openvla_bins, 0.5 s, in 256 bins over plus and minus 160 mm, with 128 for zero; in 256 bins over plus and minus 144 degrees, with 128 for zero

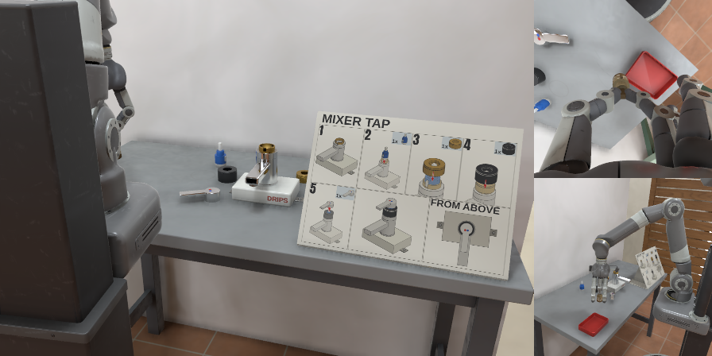R -398 -121 1199, 0 93 38, -96 10 -26, 1, tips 0 -14 174, 30 97 176, 0 11 177, -30 95 177. Camera 528, 1 -93 -38

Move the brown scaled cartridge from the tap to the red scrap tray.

58 163 140 128 122 126 0 128 128 128 128 128 128 128 128 128 128 128 128
